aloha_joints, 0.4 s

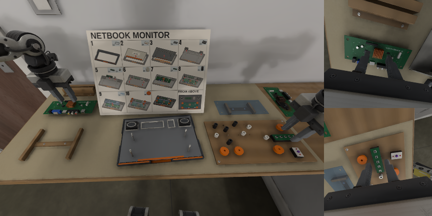R joints 112 82 -119 111 -90 81 -67, 370 -396 898, 0 0 -100, -100 -9 0, 33. L joints 107 64 -118 85 -81 78 25, 469 406 906, 0 0 -100, 9 -100 0, 41. Torso joints 382. Base. Head 4 47. Camera 119 5 1255, 68 4 -73, 7 -100 0
[1.865, 1.110, -2.051, 1.492, -1.420, 1.363, 0.429, 0.37, 1.951, 1.425, -2.085, 1.933, -1.565, 1.422, -1.169, 0.30, 0.382, 0.000, 0.000, 0.000, 0.066, 0.821]

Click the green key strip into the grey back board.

[1.865, 1.110, -2.051, 1.491, -1.420, 1.363, 0.429, 0.37, 1.938, 1.418, -2.089, 1.930, -1.572, 1.405, -1.167, 0.30, 0.382, 0.000, 0.000, 0.000, 0.066, 0.821]
